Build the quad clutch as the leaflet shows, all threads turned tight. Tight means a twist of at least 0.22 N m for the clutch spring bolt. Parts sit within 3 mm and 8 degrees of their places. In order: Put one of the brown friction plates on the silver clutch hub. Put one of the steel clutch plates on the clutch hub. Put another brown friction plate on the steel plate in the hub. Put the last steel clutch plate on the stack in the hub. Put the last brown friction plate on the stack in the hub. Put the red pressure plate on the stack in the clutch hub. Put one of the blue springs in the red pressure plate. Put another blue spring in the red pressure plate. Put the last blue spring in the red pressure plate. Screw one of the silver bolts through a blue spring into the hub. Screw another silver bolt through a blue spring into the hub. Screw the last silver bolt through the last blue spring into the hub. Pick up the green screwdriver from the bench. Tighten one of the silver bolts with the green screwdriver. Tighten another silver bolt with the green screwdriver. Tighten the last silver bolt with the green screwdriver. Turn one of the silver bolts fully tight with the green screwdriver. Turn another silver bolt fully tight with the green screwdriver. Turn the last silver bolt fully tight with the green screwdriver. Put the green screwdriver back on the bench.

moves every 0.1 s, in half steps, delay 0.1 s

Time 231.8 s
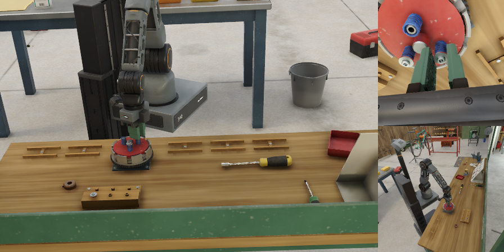C529 R447713611500600500566500575019e456599667

R501500499500612497500
R501500499500610497500
R501500499499612499500
R500500500499610499500
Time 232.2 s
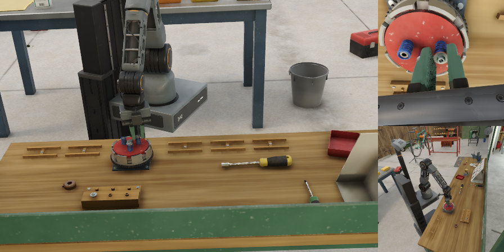C529 R447713611500600500600500502019e456599667

R499500499500612497500
R499500499500612497500
R499500499499610499500
R499500499499612499500
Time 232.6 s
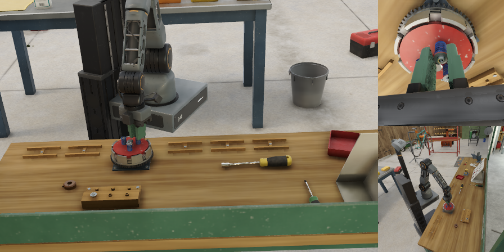C529 R447713611500600500570500428019e456599667

R499500499499612499500
R499500499499610499500
R499500499500610500500
R500500500500612500500
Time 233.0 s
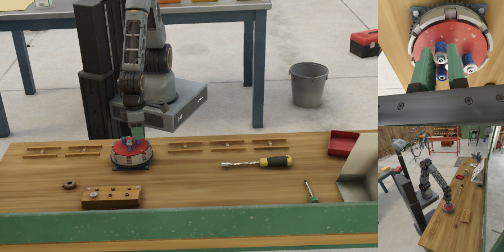C529 R447713611500600500496500400019e456599667

R500500500499614499500
R500500500499612499500
R500500500501610499500
R500500500501610499500
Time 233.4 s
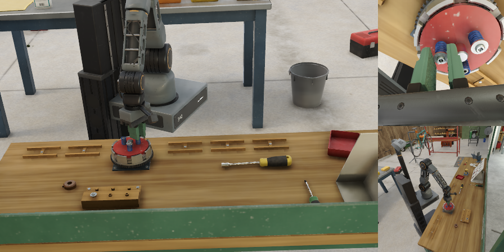C529 R447713611500600499430499428019e456599667

R500500500499604499510
R500500500499568499507
hold
hold
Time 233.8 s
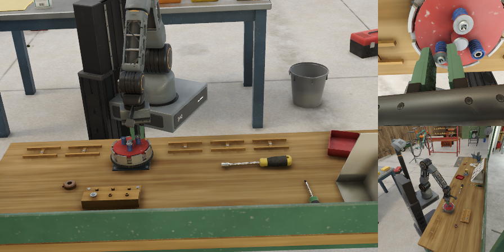C529 R447713611500600499400500490021e456599667

hold
hold
R500500500500494500500
R500500500500456500500
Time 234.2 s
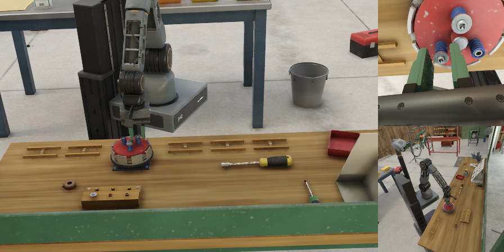C529 R447713611500600499401500490026e456599667

R500500500501412501500
R500500500501392501500
R500500500499390501500
R500500500499388501500
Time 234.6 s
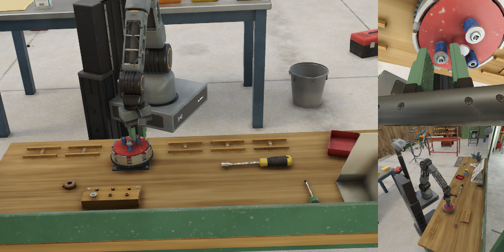C529 R447713611500600500425500433026e456599667

R500500500501390501500
R500500500501390501500
R500500500500388500500
R500500500500388500500
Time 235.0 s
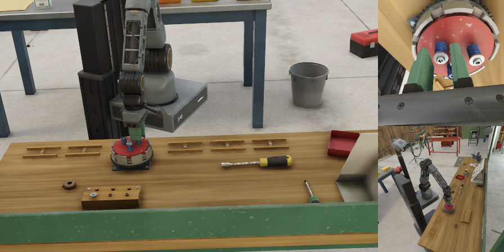C529 R447713611500600500498500400026e455599667

R500500500499388501500
R500500500499388501500
R500500500500388503500
R500500500501388501500
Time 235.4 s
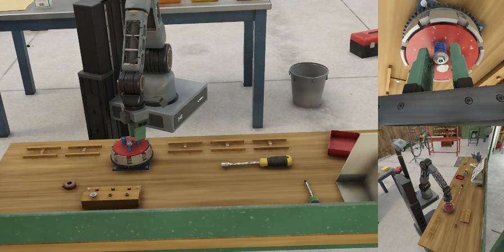C529 R447713611501600499572499431026e455599667

R500500500501390501500
R500500500500390500500
R500500500499388501500
R500500500499388501500
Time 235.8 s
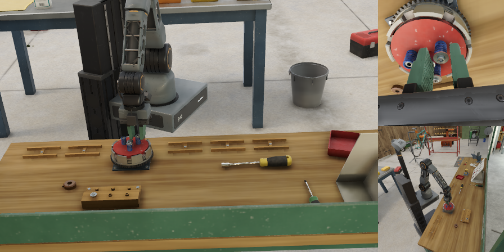C529 R447713611501600500600499505026e455599666

R500500500500388503500
R500500500501388501500
R500500500501390501500
R500500500500388500500
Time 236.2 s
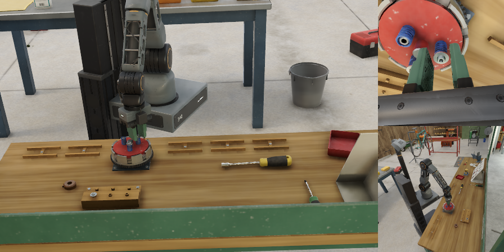C529 R447713611500600500571500570026e455599666

R500500500499388501500
R500500500499388501500
R500500500500390503500
R500500500501388501500
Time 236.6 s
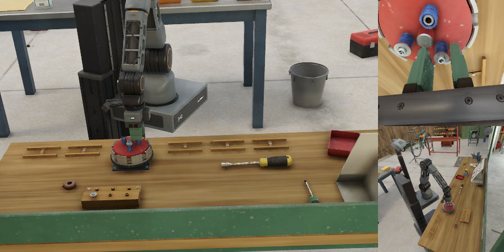C529 R447713611500600500497500600026e455599666

R500500500500390500500
R500498500500390500500
R500498500499396501500
R500500500499434501500
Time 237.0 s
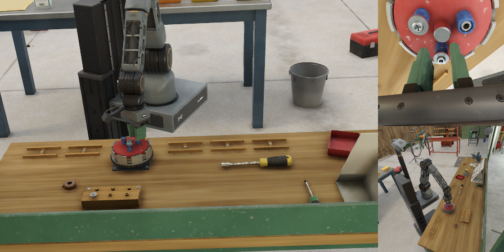C529 R447713611500600500419500558026e456599667

hold
hold
R500500500500500500474
hold
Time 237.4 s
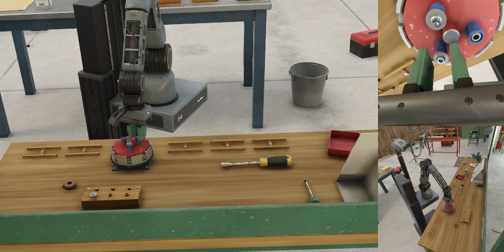C529 R447713611500600499409500541026e456599667

hold
hold
hold
hold
R500500500501546499500
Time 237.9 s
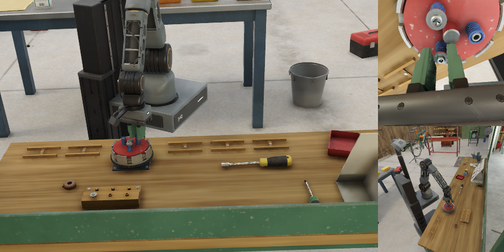C529 R447713611500600499409500541019e456599667

R500500500501592499500
R500500500500610500500
R500500500499610499500
R500500500499612499500
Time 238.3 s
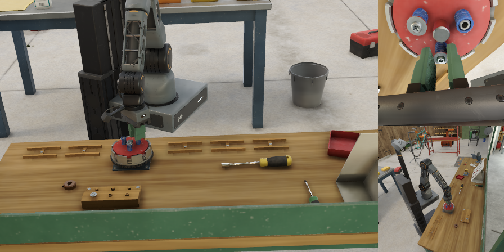C529 R447713611500600500442500582019e456599666

R500500500500610497500
R500500500500610497500
R500500500499610499500
R500500500500610500500
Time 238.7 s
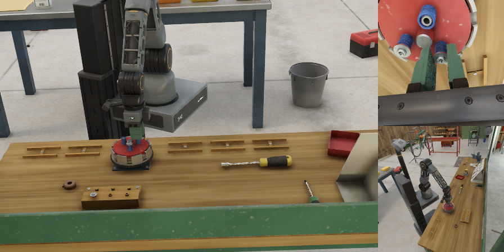C529 R447713611501600500521500598019e455599666

R500500500500610500500
R500500500500612497500
R500500500500612497500
R500500500500612497500
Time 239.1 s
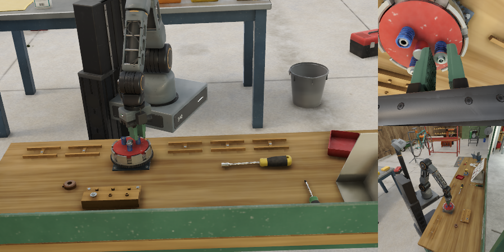C529 R447713611500600499591500542019e455599667

R500500500501610499500
R500500500500612497500
R500500500500612497500
R499500499499610499500
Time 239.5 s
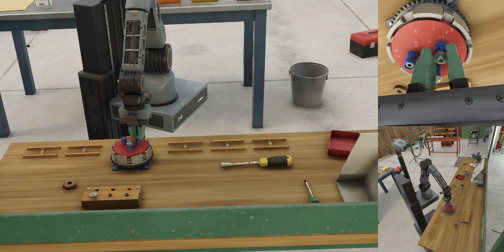C529 R447714611500600499593500462019e456599667

R499500499499610499500
R499500499499610499500
R499500499500612497500
R499500499499612499500
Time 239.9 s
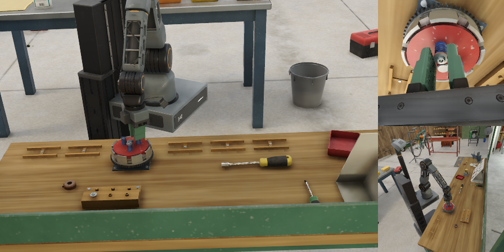C529 R447714611500600499536500407019e456599666

R499500499499610499500
R500500500499612499500
R500500500499612499500
R500500500500612500500
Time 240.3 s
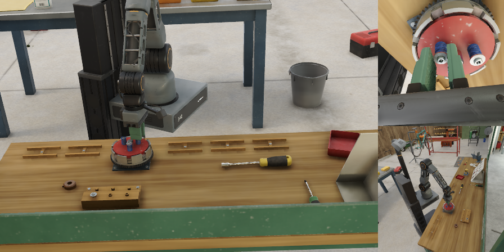C529 R447714611500600499456499410019e456599666

R500500500500612500500
R500500500500612497500
R500500500500604497510
R500500500500566500507
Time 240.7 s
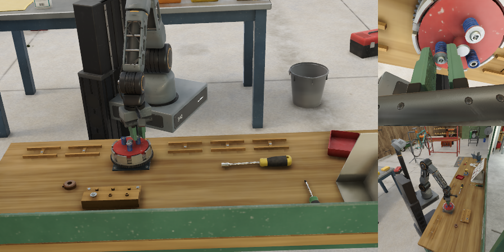C529 R447714611500600499404500471019e455599666

R500500500500522500500
hold
hold
hold
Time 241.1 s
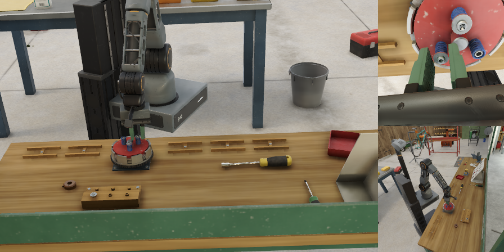C529 R447714611500600500401500490027e456599666

R500500500500492500500
R500500500500456500500
R500500500500416500500
R500500500501396501500
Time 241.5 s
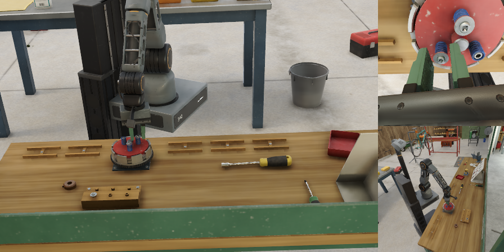C529 R447714611500600499405500468026e455599666

R500500500500392503500
R500500500499392501500
R500498500500390500500
R500498500501390501500
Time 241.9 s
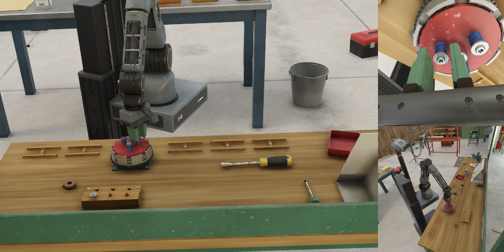C529 R447714611500600499456499410026e456599666

R500500500500390503500
R500500500499392501500
R500500500500394500500
R500500500501392501500
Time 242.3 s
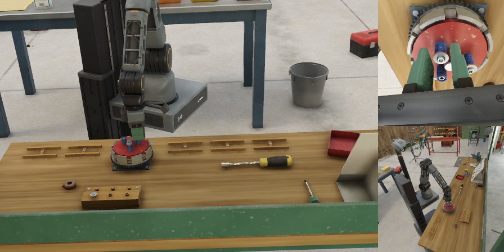C529 R447714611500600499526499403026e456599667

R500500500500392503500
R500500500500392503500
R500500500501390501500
R500500500501392501500
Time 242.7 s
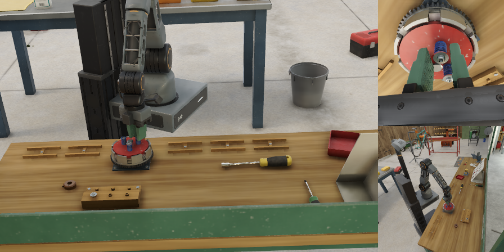C529 R447714611500600499592500461026e456599666

R500500500500392500500
R500500500500390500500
R500500500500400503500
R500500500500434503500
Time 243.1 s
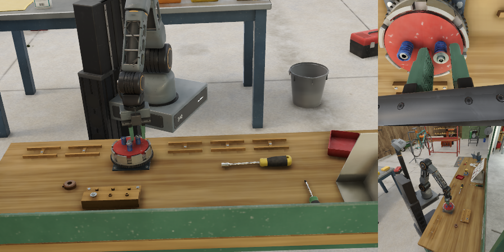C529 R447714611501600499593500538026e455599666

hold
hold
R500500500500500500474
hold
hold
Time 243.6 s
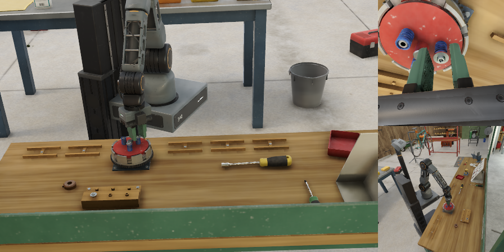C529 R447714611500600499583500555026e456599666

hold
hold
hold
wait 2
R500500500499542499500
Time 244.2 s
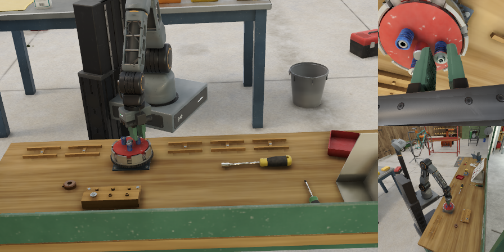C529 R447714611500600499583500555019e456599666

R500500500500582497500
R500500500500596497500
R500500500500598497500
R500500500500598497500
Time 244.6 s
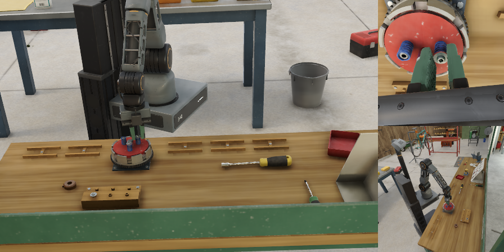C529 R447714611500600499600500502019e456599667

R500500500500600497500
R500500500500600497500
R500500500499598499500
R500500500499598499500
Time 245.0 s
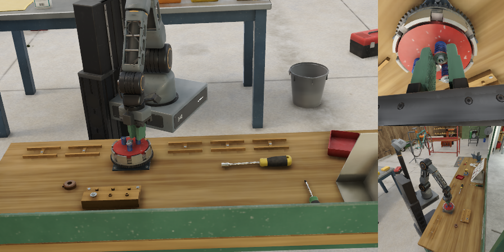C529 R447714611500600499576499435019e456599667

R500500500500598497500
R500500500500598497500
R500500500500596500500
R500500500500586500500
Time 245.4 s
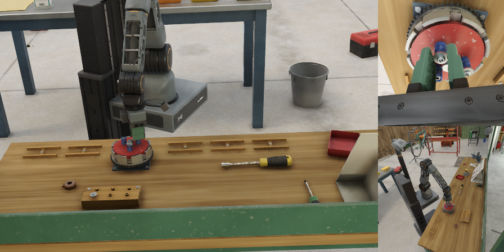C529 R447714611500600499522499403019e455599666

R500500500499572499500
R500500500499566499500
R500500500500566500500
R500500500500564500500
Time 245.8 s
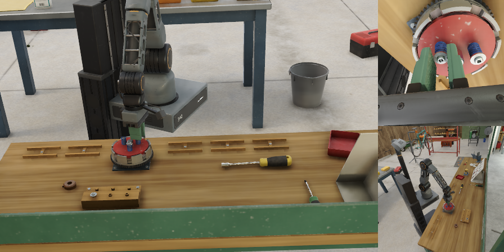C529 R447714611500600499461499408019e456599666

R500500500500562500500
R500500500500546500500
R500500500500530500500
R500500500499524499500
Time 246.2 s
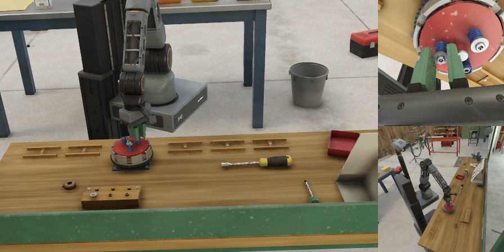C529 R447714611499600499429499430019e456599666

R500500500499524499500
R500500500501522499500
R500500500501522499500
R500500500500522500500
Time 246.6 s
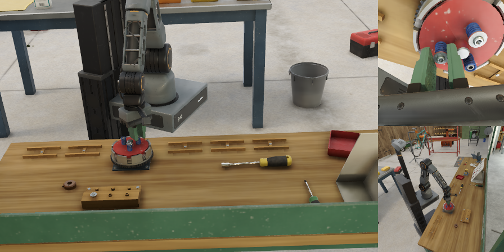C529 R447714611500600500419500442019e455599666

R500500500500522500500
R500500500500522500500
R500500500500522500500
R500500500500522500500
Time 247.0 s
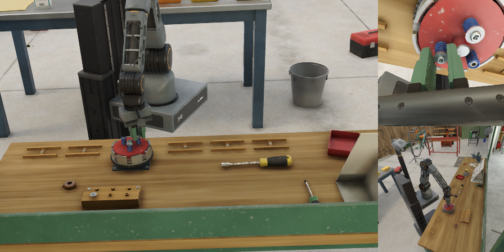C529 R447714611500600500410500456019e456599666

R500500500500524500500
R500500500500540500500
R500500500500552500500
R500500500500536500500
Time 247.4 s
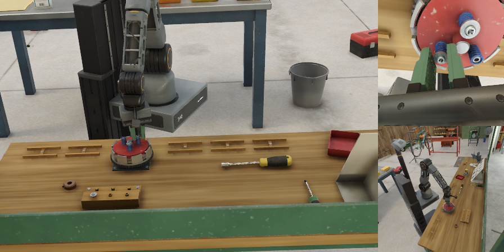C529 R447714611500600500402500479019e456599666

R500500500500514500500
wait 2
R500500500500500500510
R500500500500500500508
hold
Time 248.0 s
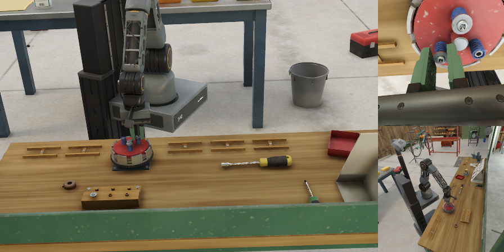C529 R447714611500600500401499490019e456599666

hold
hold
hold
R499492499500498500500
R496480493500492500500
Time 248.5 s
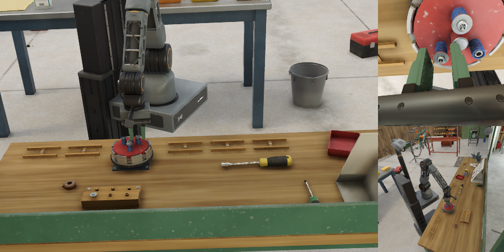C529 R447714611500600500401500489027e456599667

R494478484500482500506
R490488477500468500500
R486498467500454500500
R482500460500444500500
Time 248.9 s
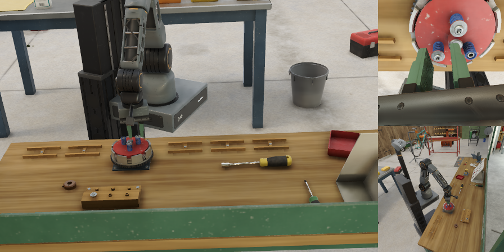C529 R445710607500600500404500472027e455600665

R479500454500438500500
R478500452500434500500
R478500455500434500500
R479500454500436500500
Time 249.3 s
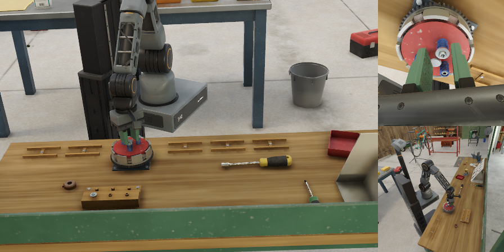C529 R441710598500600500427500432033e453603658

R478500452499436501500
R478500452499436501500
R478500455501434501500
R479500454501434501500
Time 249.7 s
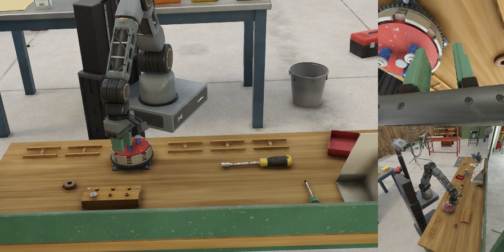C529 R436710588500600500467500406033e450607651

R479500454500434500500
R478498452500434500500
R478498452499436501500
R479500454499436501500
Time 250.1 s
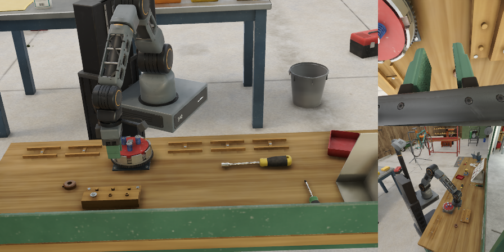C529 R432710579500600501509501400033e448610645

R478500455500434500500
R476500454500434500500
R478500452500434500500
R479500454500434500500
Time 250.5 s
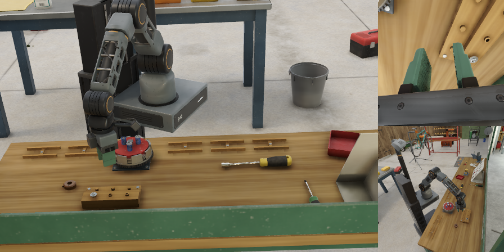C529 R426710567500600500560500420033e445618637

R479500454500436500500
R478500452499436501500
R479500454499436501500
R481500455500436500500
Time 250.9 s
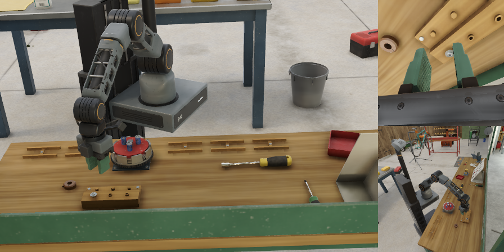C529 R422710557500600500590500456033e442626631

R480514461500442500500
R484536468499452501500
R491546478499466501500
R496544490500482500500
